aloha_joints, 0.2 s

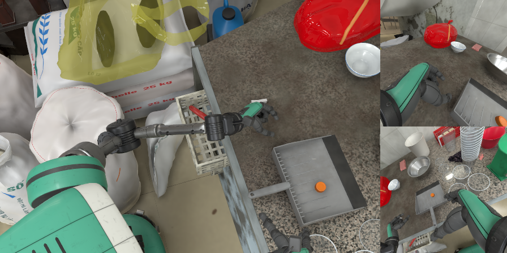R joints 98 39 -47 109 70 -93 118, 577 -53 1037, 15 77 -62, 75 -49 -44, 96, tips 15 -12 123, 21 106 124, 4 106 125, -13 107 122, -28 104 102. L joints 47 34 -17 108 11 -74 97, 692 259 849, 62 -42 -66, -55 -84 1, 25, tips 15 -19 125, 15 -75 126, 6 -44 74, -10 -40 66, -22 -39 59. Torso joints 115. Camera 375 -148 2001, 6 38 -92, 96 -28 -5
[0.814, 0.596, -0.296, 1.891, 0.200, -1.300, 1.692, 0.26, 0.015, -0.019, 0.125, 0.015, -0.075, 0.126, 0.006, -0.044, 0.074, -0.010, -0.040, 0.066, -0.022, -0.039, 0.059, 1.714, 0.681, -0.819, 1.899, 1.230, -1.627, 2.064, 1.00, 0.015, -0.012, 0.123, 0.021, 0.106, 0.124, 0.004, 0.106, 0.125, -0.013, 0.107, 0.122, -0.028, 0.104, 0.102, 0.115]

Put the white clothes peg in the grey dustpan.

[0.769, 0.606, -0.258, 1.929, 0.093, -1.393, 1.789, 0.26, 0.015, -0.020, 0.125, 0.015, -0.075, 0.126, 0.006, -0.044, 0.074, -0.010, -0.040, 0.066, -0.021, -0.039, 0.058, 1.713, 0.681, -0.819, 1.899, 1.229, -1.628, 2.065, 1.00, 0.015, -0.012, 0.123, 0.021, 0.106, 0.124, 0.004, 0.106, 0.125, -0.013, 0.107, 0.122, -0.028, 0.104, 0.102, 0.115]
